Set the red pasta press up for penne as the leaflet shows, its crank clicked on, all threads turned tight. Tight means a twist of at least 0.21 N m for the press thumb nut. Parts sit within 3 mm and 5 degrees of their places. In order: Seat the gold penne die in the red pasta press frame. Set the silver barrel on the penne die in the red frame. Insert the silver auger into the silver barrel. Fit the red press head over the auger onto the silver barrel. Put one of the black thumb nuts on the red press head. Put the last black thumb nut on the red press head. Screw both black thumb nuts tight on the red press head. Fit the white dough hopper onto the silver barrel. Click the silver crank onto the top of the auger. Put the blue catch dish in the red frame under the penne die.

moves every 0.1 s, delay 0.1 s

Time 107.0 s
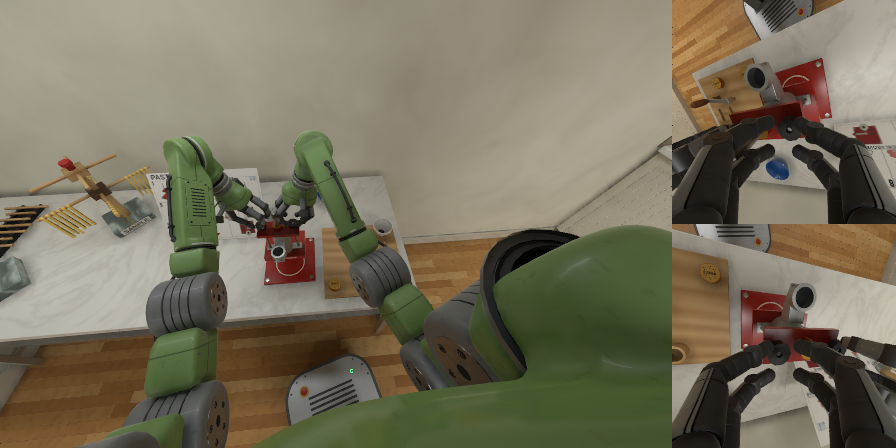C554 R464634359467594497414469459022t519481646i518519647m482518647r482481647e520607300 L439634357533595503405532502020t518518646i518482646m482482646r482518646e435598283

R500499499519446501500 L500499499482446498500
R501498499519446502500 L501499498481446498500e499499501
R501500499518446502500e499503503 L501500498481446498500e500498502
R501500499518446502500e500498500 L501500499481446499500
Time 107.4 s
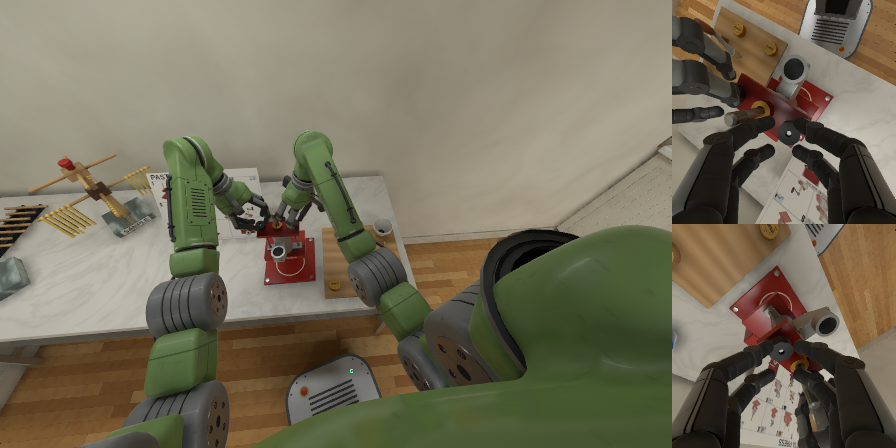C554 R464634359467594497460483410022t519481646i518519647m482518647r482481647e519609301 L439634357533595503427527437020t518518646i518482646m482482646r482518646e435598283

R500500499519446502500e500497501 L500500499482446499500e499502502
R500501498519446502500e499500502 L500500499482446498500e499500501
R500500499519446502500e499501501 L500499498482446498500e499498501
R501500498519446502500 L501500498481446498500
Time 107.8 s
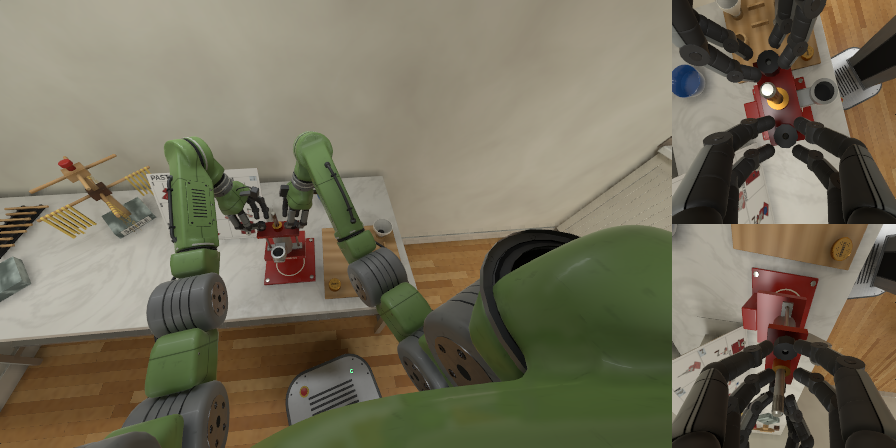C554 R464635359467594496534508406022t519481646i518519647m482518647r482481647e519609301 L439635357533594503493505400020t518518646i518482646m482482646r482518646e435599283

R501500499519446502500e499502502 L501500499481446498500e499506503
R501501499518448502500 L500501499482448499500
R501506499514460501500 L500506499486459499500
R500510499510474501500 L500510499491473500500
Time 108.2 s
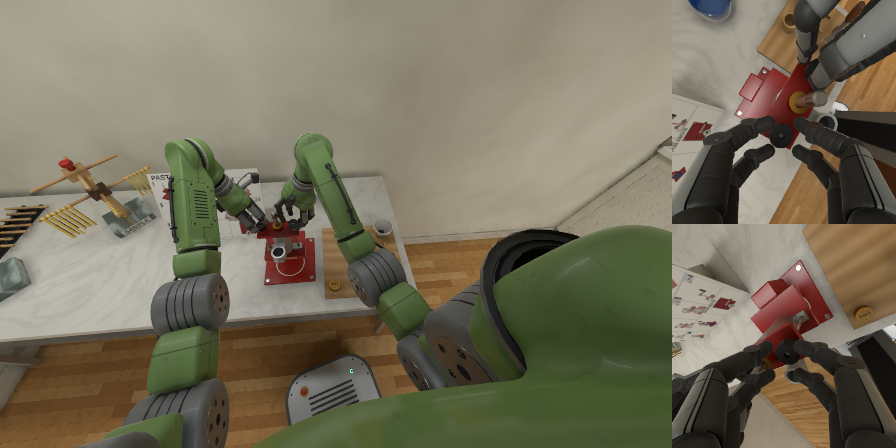C554 R464636359467594496586528458022t519481646i518519647m482518647r482481647e519610301 L439636357533594502561481424020t518518646i518482646m482482646r482518646e435601284

R500508499505487500500 L500508498496487500500
hold
L501500498
hold
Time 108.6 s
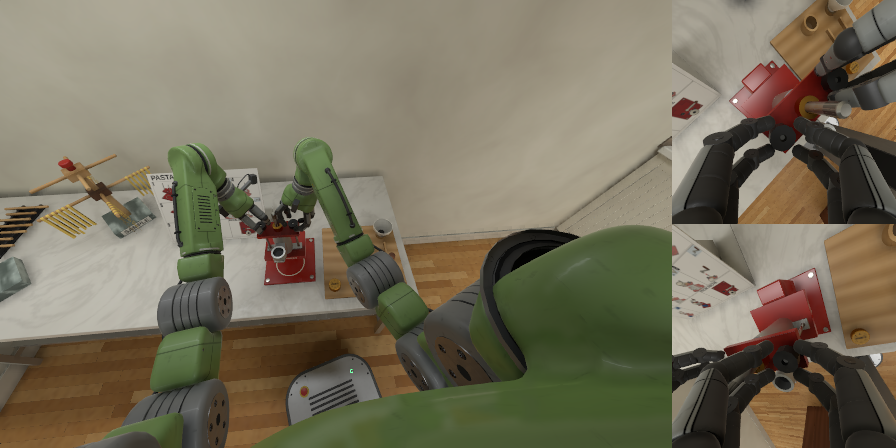C554 R464639359468595497592530475022t519481646i518519647m482518647r482481647e519614301 L439639357532595503573477436020t518518646i518482646m482482646r482518646e435605284

Rt500502500i500497500m500497500r500503500 Lt500498500i500502500m500502500r500498500
R500501498500501498500t500505500i500495500m500495500r500505500 L501501499500501502500t500496500i500504500m500504500r500496500
R500503498500502496500i500495500m500495500r500505500 L501503500500502505500
R500504498500502495500t500505500i500495500m500495500r500505500 L502504499500502506500t500496500i500504500m500499500r500496500
R500504498499505494500t500501499i500497499m500498499r500502499 L502503499501505506500t500496500i500504500m500498500r500496500
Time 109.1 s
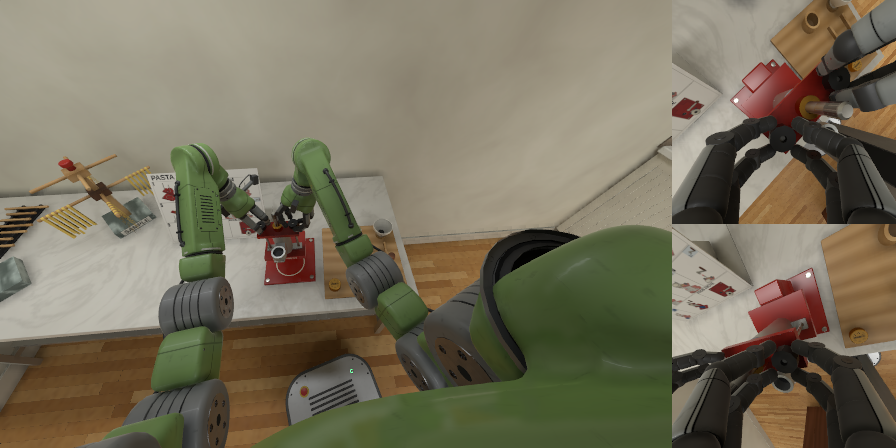C554 R464640359471596497592528473014t519485646i518515647m482515647r482485647e518613301 L439640357530595502573479435014t518515646i518485646m482484646r482515646e436605284

R500502499494523496500t500504498i500492497m500492497r500507497 L502502499506523505500t500498500i500504499m500504499r500496499
R500501499489542498500t500508497i500489495m500488495r500512495 L501501499511543503500t500496498i500508497m500511497r500492497
R500500499487553499500t500509497i500489496m500487495r500512495 L500500499514554501500i500507496r500492496
R500500499486556498500t500507498m500489496r500511496 L500499499514556501500t500496498i500508496m500510496r500491496
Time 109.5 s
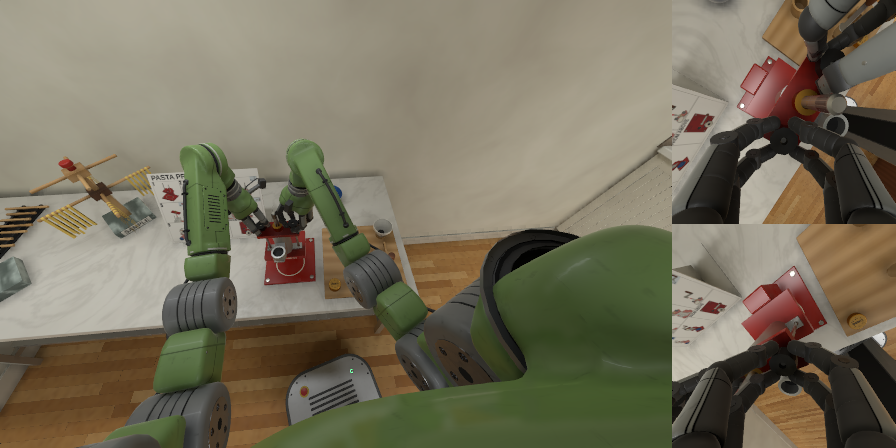C554 R464641359475597498576518437007t519488645i518511645m482511646r482489646e518610300 L439641357524597502543491410006t518511645i518489646m482486646r482513646e438603283

R500500499486556499500t500505498i500492497m500490496r500509496 L501499499514557501500t500496498i500509496m500511496r500489496
R501500499486556499500t500505498i500491497m500489495r500509496 L501499499514557501500t500495497i500510495m500512495r500488495
R501500498486557499500r500508497 L501499499514557501500t500494497i500512494m500513494r500486494
R501500498485556499500t499505498i500490496m500487494r500510496 L501499499514556501500m500512495
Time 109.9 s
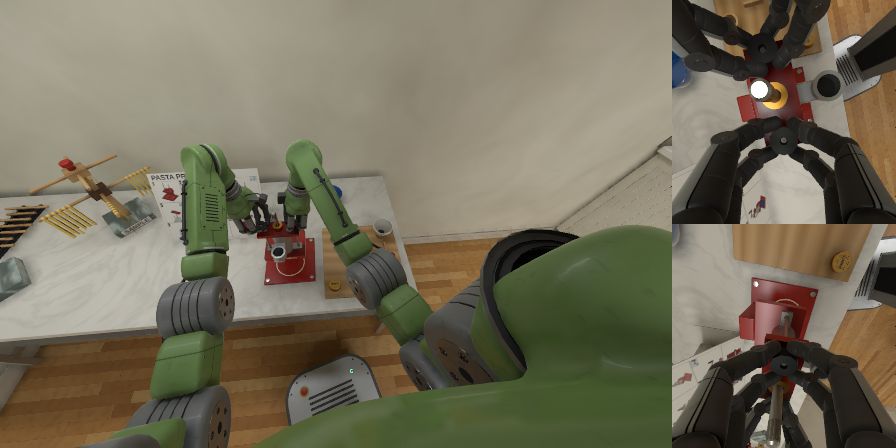C554 R464641359476597498517503402006t519489645i518511645m482512646r482489645e518606299 L439641357524597502474508404004t518510645i518490645m482488645r482512645e438600282

R501500499485556500500t499506497i500488495m500485493r500511495 L501499500514556501500
R501500499486557500500t499508497i500487494m500484492r500513494 L501498500515556500500
R501500498486557500500r500512495 L501498499515557500500t500496499i500511495
R500499498486556499500r500511496e500498501 L501499499515557501500e500487499
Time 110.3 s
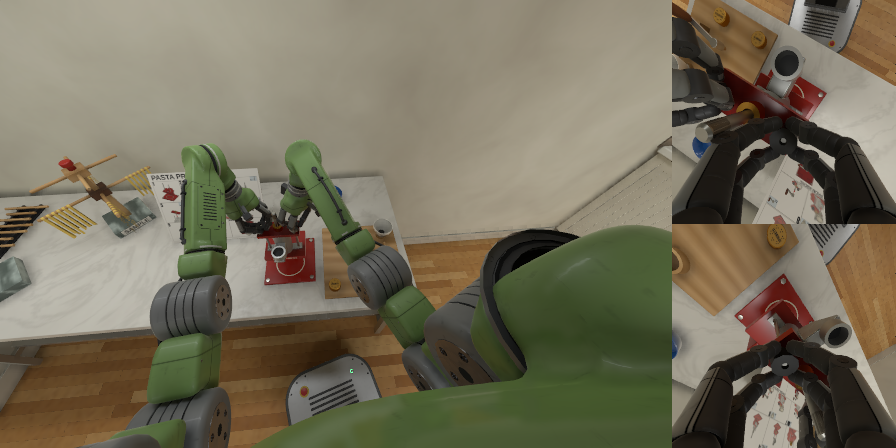C554 R464641359476597498442484420005t519490644i518510645m482511646r482491644e519601298 L439641357524597502414522453002t519509644i518490645m482489645r482512645e438597282

R500499498485556500500e499503503 L501498500514556501500e500491499
R500499498485556500500e499504503 L501498499514556501500e499498502
R501500499485556500500 L501499499515556501500
R500499499485556499500r500508498e499499502 L501499499515556501500
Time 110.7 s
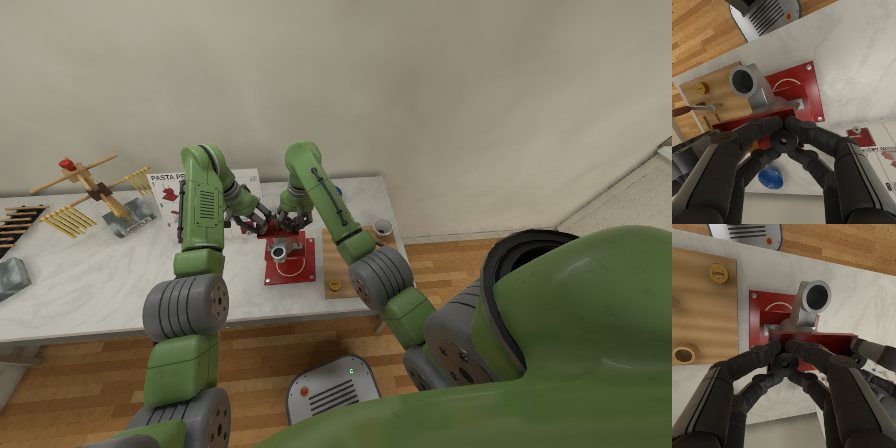C554 R464641359476597498403476499004t519489645i518510646m482511646r482492644e519601297 L439641357524597501412521542001t519508643i518491644m482490645r482511645e438594281

R500499498485557499500t500505498i500493497m500490496r500502501e499500503 L502499499515557501500e500497500
R500499499485556500500i500492496e499500502 L502500500515557500500e499502501
R501500499485556500500t499506497i500490495m500489495r500504500e500499502 L502500500515557500500e499504501
R501501499485556500500t499507497i500488494m500487495r500506499e500501502 L502500499515556500500e499504501
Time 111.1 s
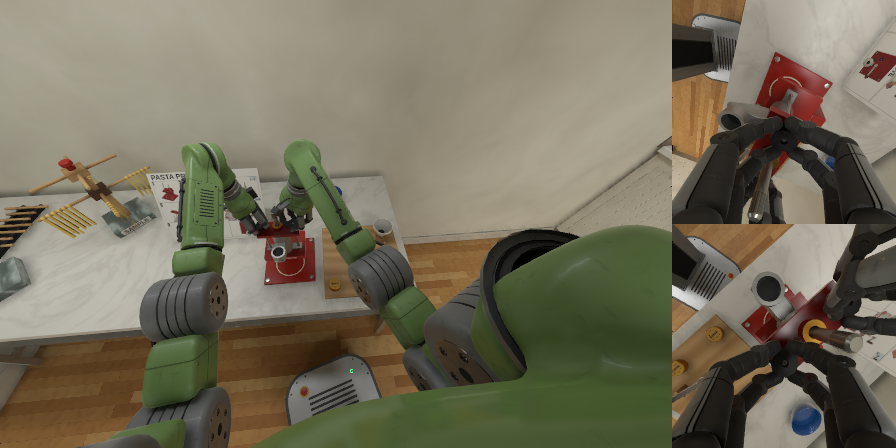C554 R464640359476597499426483565005t519489646i518510646m482510645r482492644e519600297 L439640357523597501460508591001t520508643i518491644m482490645r482511645e438592281

R500501499485557500500t499508496i500486493m500486494r500508498e499503503 L502500499514557500500
R500501499485557500500e500501502 L502501500514557500500e499501501
R500501498485556500500e500502502 L502500500514556500500t499495498i500509498
R500501498486556500500m500488496 L502500499514556499500e498505501
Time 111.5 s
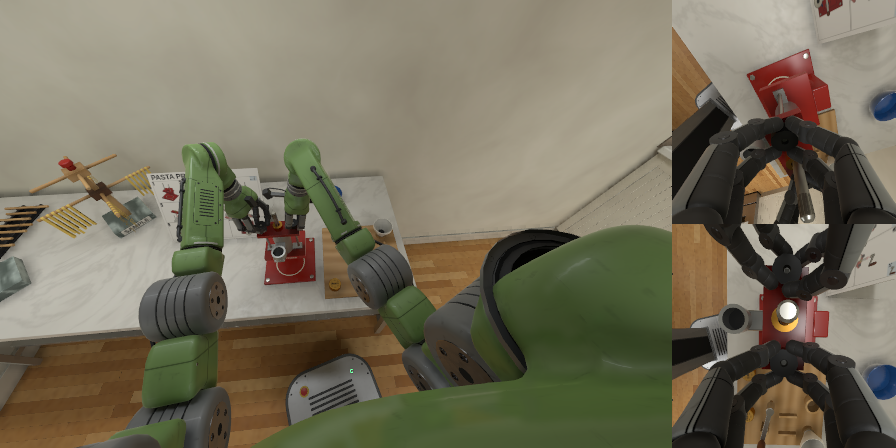C554 R464640360477597498495501600005t519489646i518510646m482509644r482491644e519600298 L439641357523597502538490592001t520508644i518491643m482490645r482511645e439592281

R500501499486557500500e501500500 L502500499514557499500e498505502
R501501498486557501500e501503500 L502500499514557500500
R500501498486557501500 L502500499514557500500e499500502
R500501498487553500500t499509496i500488494m500490497r500511496e501496500 L503500500513553500500e499503502
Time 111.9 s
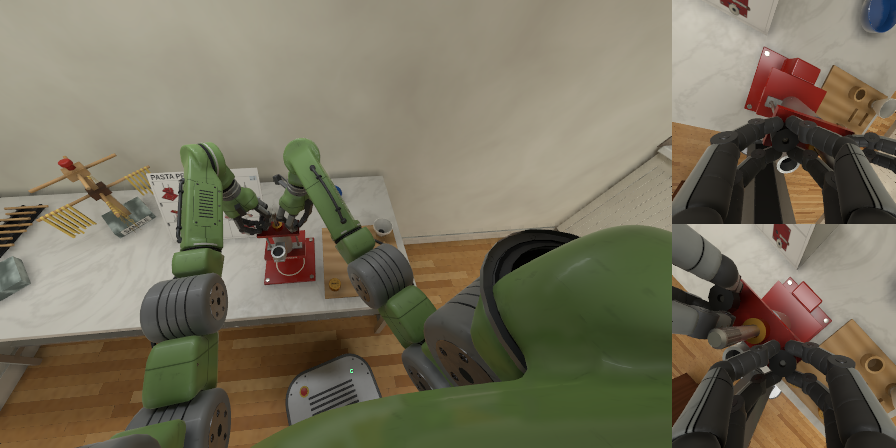C554 R464640360477597498568518572004t519489646i518509645m482508644r482490645e519600298 L439640357523597502591478535002t520509644i518491644m482491644r482511645e438592281

R500501498491535500500 L503501500509535500500i500510496m500507498r500489495
R500501498496514501500
hold
Ri501489496
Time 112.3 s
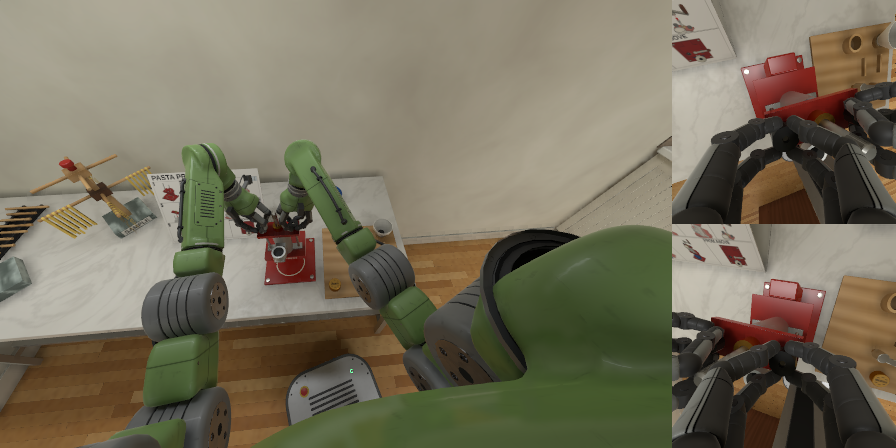C554 R465641360476597499594523527004t519489646i518509644m482508645r482489646e520599297 L438641357523597501596478483003t520510645i518491645m482491643r482510645e438593281

R499500498t500507497i500492497m500492497r500509496 L503500500501500498500t499495497i500508496m500504499r500492496
R500497498499498503500t500503499i500497499m500497499r500503499 L503496500501499496500t500498499i500503499m500502500r500497499
R500492498499498506500t500499500i500501500m500501500r500499500e503502501 L502491499502498494500t500501500i500499500m500499500r500501500
R501486499500498507500t500498500i500501500m500501500r500499500e504503501 L502485499502498493500t500502500i500499500
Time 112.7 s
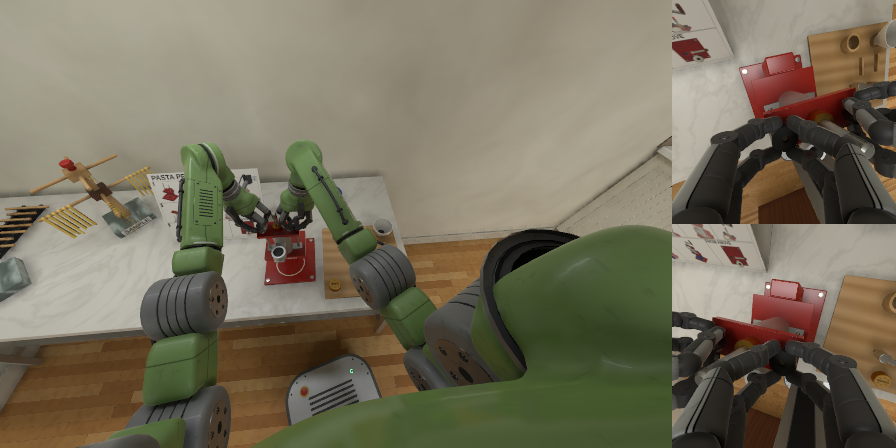C554 R465641359475597498593525527005t519489646i518510645m482509645r482489647e520599297 L439641357525597501596475484004t520510645i518489645m482490643r482511645e438593281

R501482499501494507500t500497500i500501500m500501500r500498500e503501502 L501482499501494493500t500502500i500499499m500500499r500503500
R502484499507477505500t500497500i500500499m500500499r500497500 L501486499494477495500t500503500i500499499m500501499r500503500
R501494499514458503500t500497500i500502500m500501499r500496500 L501494499487458497500t500503500m500501498
R501500500518448502500t500497500i500504500m500503500r500495500 L500499500482448498500t499504501i500496501m500498501r500504501
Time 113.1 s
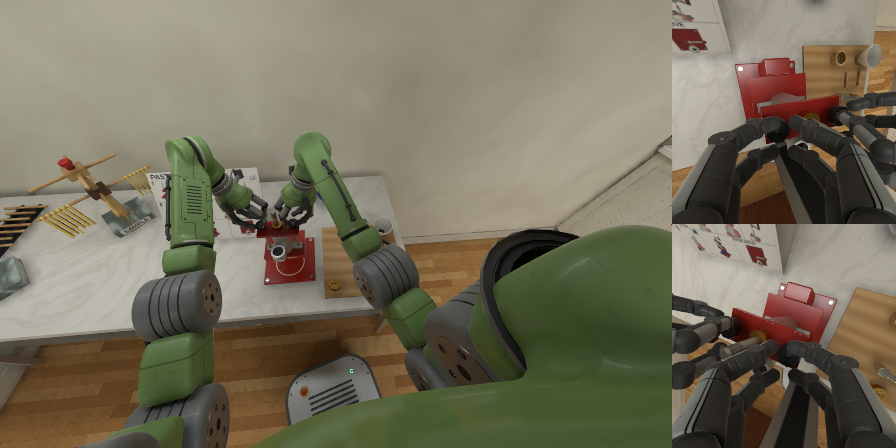C554 R464634359468595497583530548010t519486646i518512645m482512645r482487647e521599297 L439634357532595503595468505009t520513645i518488645m482488643r482513645e436591282

R500501500519446502500t499497501i500505501m500505501r500496500 L500500500481446498500t499504501i500496501m500496502r500504501
R500500499519446502500i500505501r500497500 L500500499481446498500i500496501m500496503
R501499499519446501500m500504501 L501500498482445498500t499503501i500497501m500496502
R501498498519446501500t500499500i500502501 L501499498482445499500r500502501
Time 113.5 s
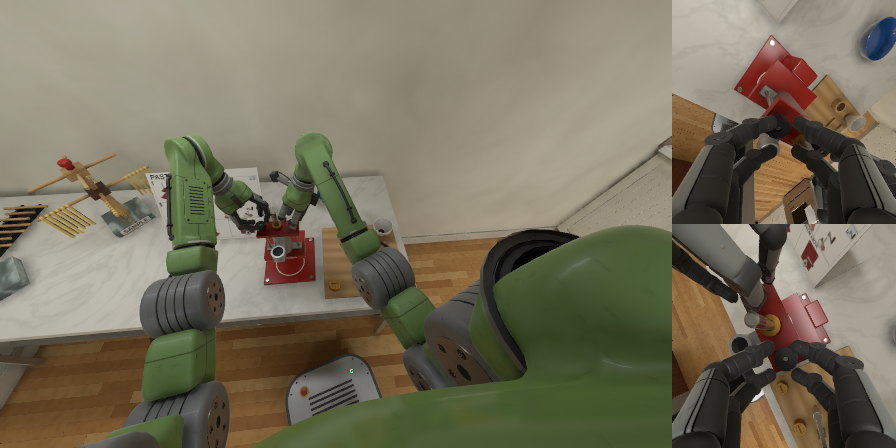C554 R464635359467594497524511596018t518482647i518516646m482516646r482482647e521603298 L439635357533594503561477576017t519517646i518484646m482484645r482517646e436595282

R501499498519445501500 L501499498481445499500i500498501m500498501
R500500498518446502500e499505504 L501499499481446498500e499501503
R500500499518446502500e499502503 L500500499482446498500e499497501
R500499500519446501500 L500500499481446498500
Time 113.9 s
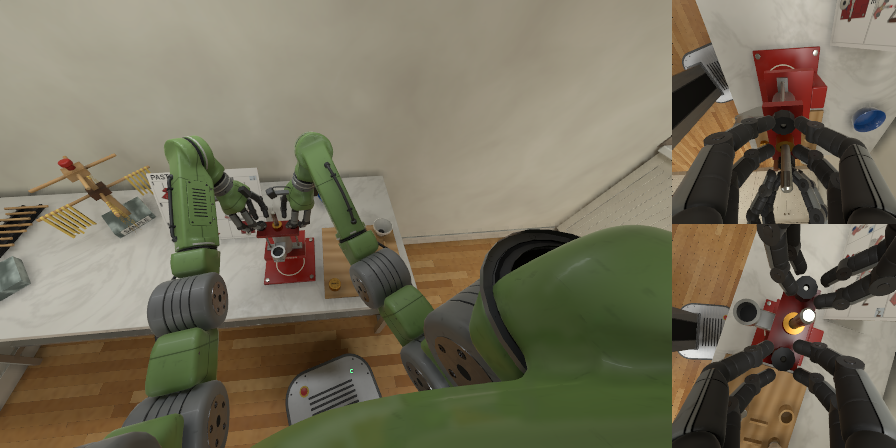C554 R464635359467594497451485586020t518482647i518518646m482518646r482482647e520607299 L439635357533595503490500599020t519518647i518482647m482482646r482518647e435599283

R501499499519445501500 L500500498481446498500e499500501
R501499499519445502500 L500499499481446499500
R501500499519446502500e499505504 L500499498481446499500e500499502
R500499499519446502500e499501503 L501499499482445499500e500499502
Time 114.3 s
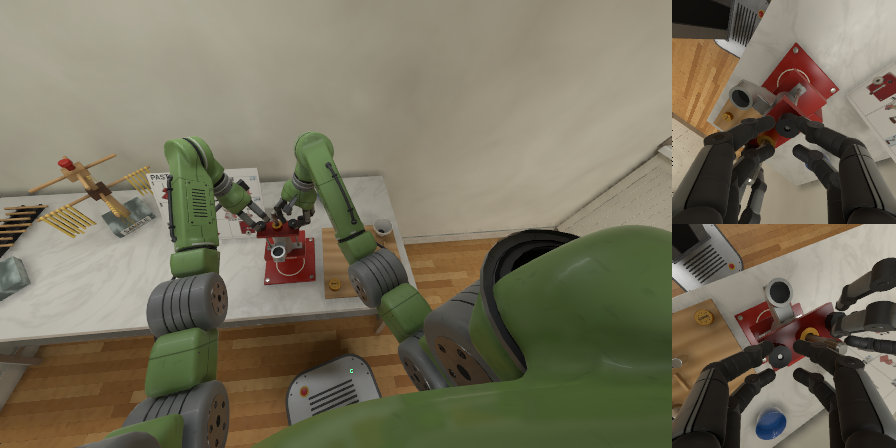C554 R464635359467594497408468521020t518482647i518518646m482518646r482482647e520609301 L439635357532595503425524561020t519518647i518482647m482482647r482518647e435598283

R500500498519446501500e499499502 L501499499482445498500e500499501
R501500498519446501500e499499501 L501500498481446498500e499501503
R501499499519446501500e500499502 L500499498481446498500e499500503
R500499499519446502500e499499502 L500499499481446499500e500500502
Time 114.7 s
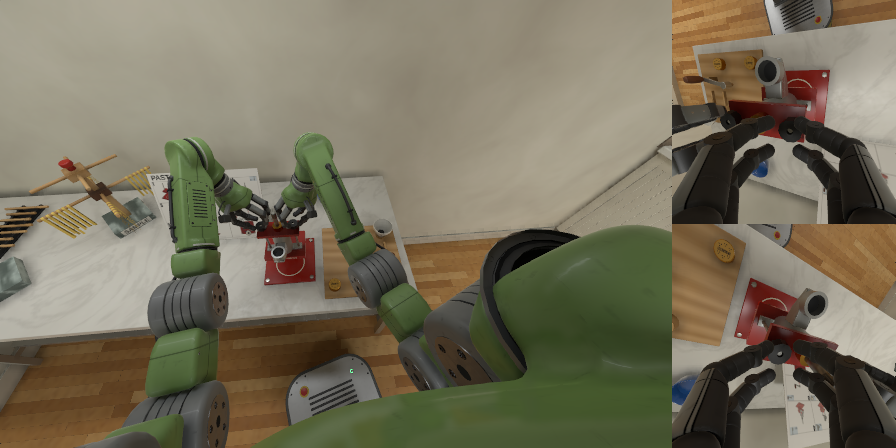C554 R464635359467594497428473436020t518482647i518518646m482518646r482482647e519610301 L439635357533594503409532475020t519518647i518482647m482482647r482518647e435599283

R500500499519446502500e500500502 L500499499482446499500e500499502
R501500499519445501500e499500501 L501499499482445499500e500500502
R501500498519446501500e499501502 L501500498482445498500e499500501
R500500498519446502500e499501501 L500500498481445498500e499499501
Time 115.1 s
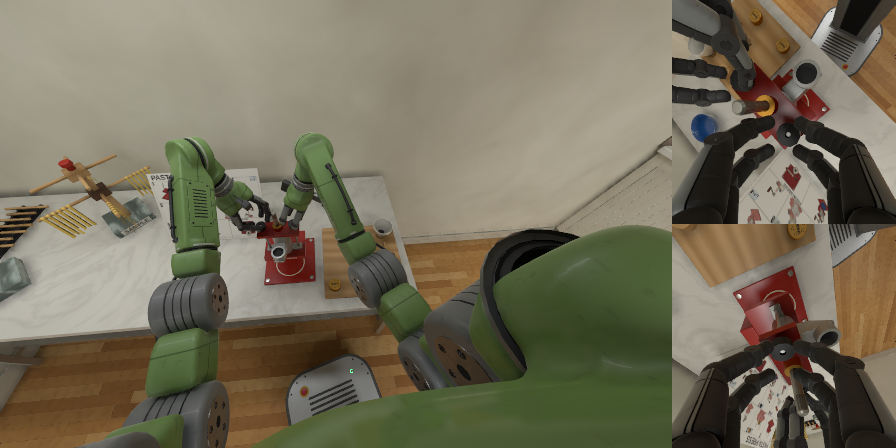C554 R464635359467595497495495400020t518482647i518518646m482518646r482482647e519610301 L439635357532595503455518413020t519518647i518482647m482482647r482519647e436599283

R500500498519446502500 L500500499482446498500
R501500499519445502500e499501502 L501500499482446498500e499502502
R501500500519446502500 L501501499482446498500e500499501
R501500499519446502500e499503503 L500500498481446498500
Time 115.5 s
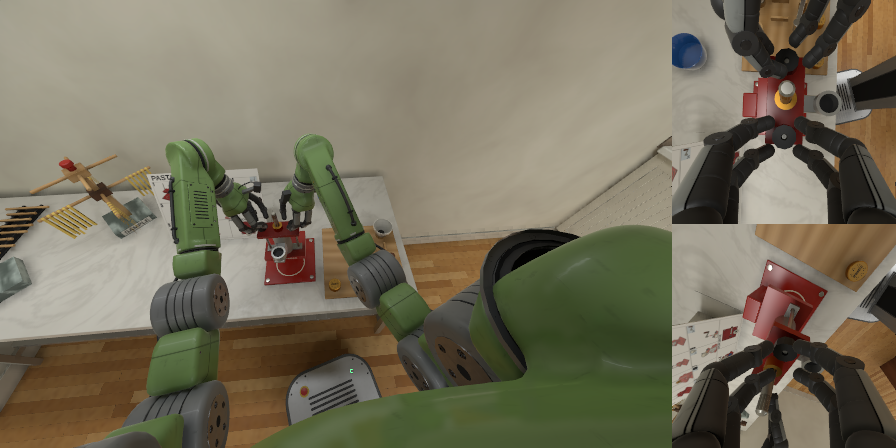C554 R464637359467594497565520426020t518482647i518518646m482518646r482482647e519612301 L439636357533594503529493404020t519518647i518482647m482482647r482519647e435600283

R500501498519448501500 L500502498482448499500
R500504499515459501500 L500504499486459499500
R500510499509473501500 L501510499491473499500
R501509499504487501500 L501508499496487500500
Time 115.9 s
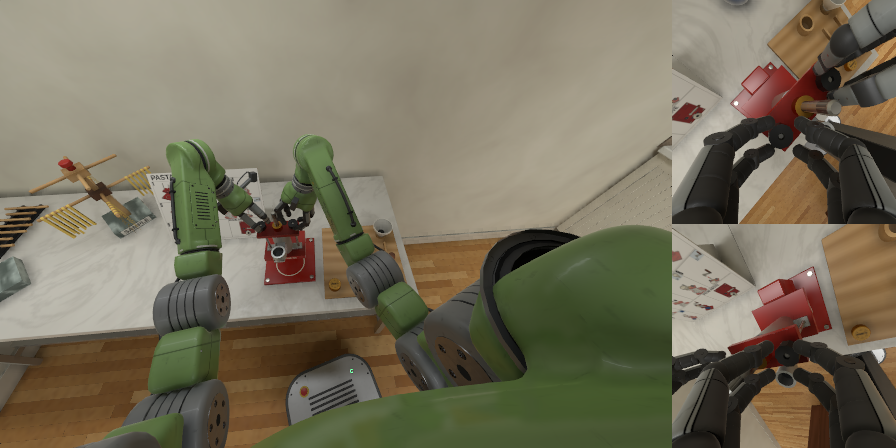C554 R464637359467594497592531476020t518482647i518518646m482518646r482482647e519613301 L439637357533595503573476436020t519518647i518482647m482482647r482519647e435602284

L501503499499496500500
hold
L500499498500500500500
hold
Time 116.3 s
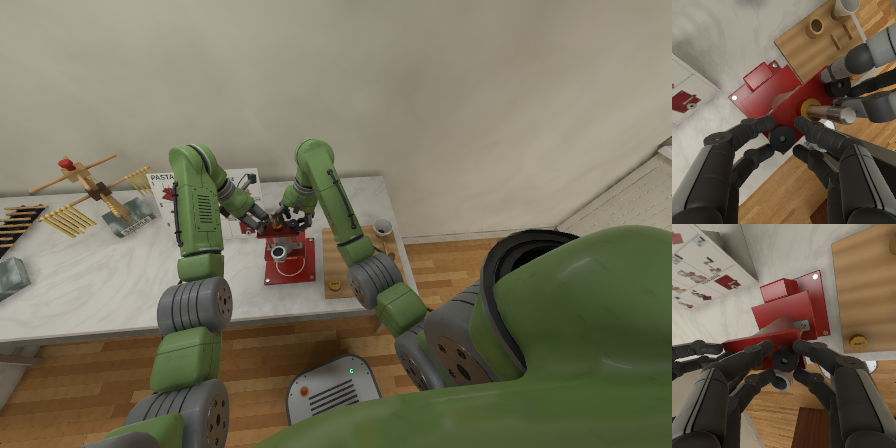C554 R464639359467594497593532483020t518482647i518518646m482518646r482482647e519616301 L439639357532595503578475442020t519518647i518482647m482481647r482519647e435604284

hold
R500501499501501497500t500503500i500497500m500498500r500503500 L501501499500501502500t500497500i500503500m500503500r500497500
R499503500501501494500t500505500i500495500m500495500r500505500 L501503499500501505500t500495500i500505500m500505500r500494500
R499504499500502493500 L501504499500501506500t500495500i500505500m500505500
R499503499499505494500t500505500i500495500m500495500r500505500 L501503499501505506500t500495500i500505500m500499500r500494500
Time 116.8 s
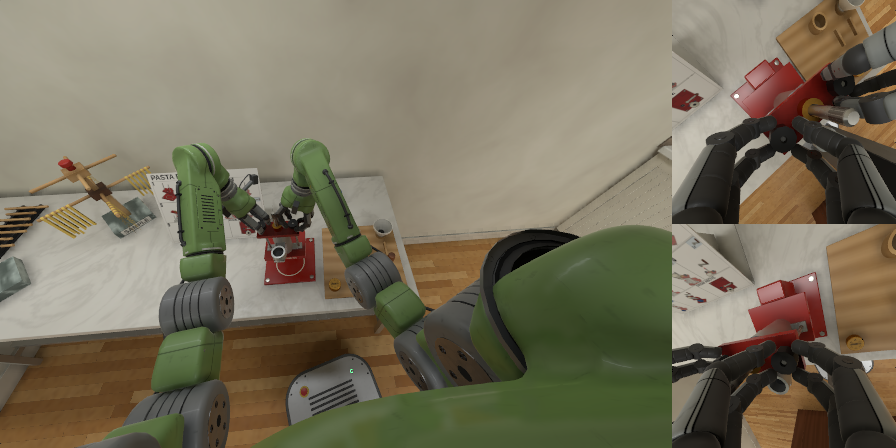C554 R464640359472596498595527482014t518485647i518515647m482516647r482485647e518615302 L439640357528596502578478442014t519515647i518485647m482484647r482516647e436604284

R500502499494523496500t500501499i500498499m500497499r500503499 L502502499506523504500t500498499i500504498m500504498r500495498
R500501499490543498500t500504498i500493497m500493497r500507497 L502501499511543503500t500495497i500509496m500510496r500490495
R500500499487555499500t500507497i500489495m500488495r500511495e501497498 L501500499514554501500t500493496i500512494m500515494r500486493e501489497
R500500499486557499500t500509496i500487494m500486494r500513494 L501499499514557501500t500492496i500513494m500515494r500486493
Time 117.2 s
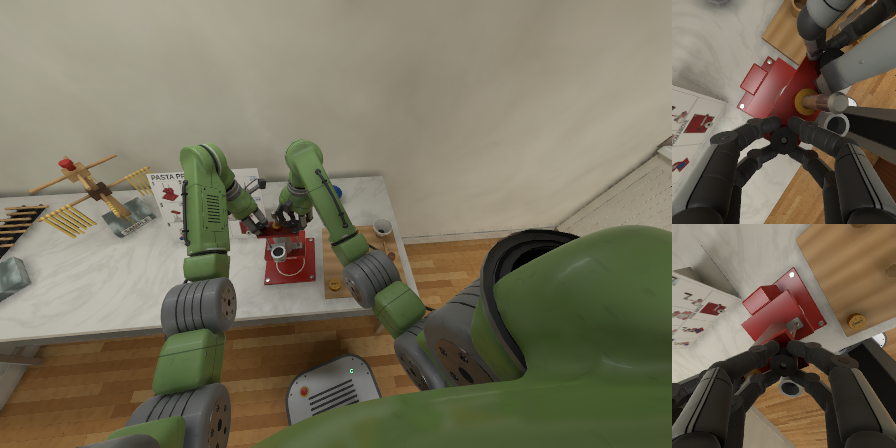C554 R464641359476597498581519444007t518488645i518511645m482513646r482488646e517612301 L439641357524597502550490414006t519511645i518489645m482487645r482512646e438603283

R500499499486557499500r500513494 L501499499515557501500r500487494
R501499499486557499500m500487494 L501499499515557501500m500512495
R500499499486556499500 L501498499514557501500t500495498
R500499499486557500500t500504498i500490496m500489495r500511495 L501498500514557501500m500512495r500488495
